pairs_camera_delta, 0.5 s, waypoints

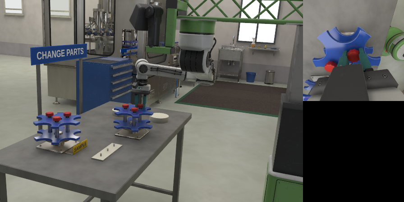R -62 28 1734, -5 97 24, 98 10 -17, 33. Base. Camera 604, 5 -97 -24

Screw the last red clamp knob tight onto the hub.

position x=+0 y=+1 z=-1 rotation rx=-2.1 ry=+40.1 rz=+9.9 grip=-32 | base forward=+0 left=+0 turn_left=+0.0
